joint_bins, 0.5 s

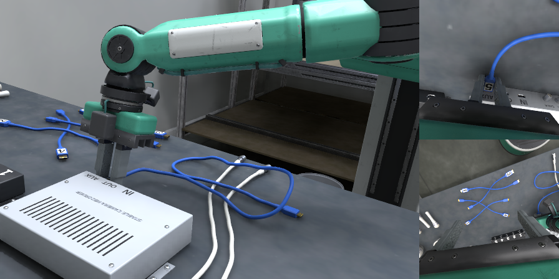R joints -21 123 19 104 119 -78 22, 514 -463 298, 0 0 -100, 0 100 0, 110. L joints 79 -23 -100 35 -104 74 -108, 681 -216 21, 24 4 -97, -16 99 0, 19. Torso joints 610. Camera 1033 272 333, -72 -59 -36, -66 75 8

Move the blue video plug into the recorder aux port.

127 128 128 127 128 128 128 255 121 126 146 120 110 132 120 1 128
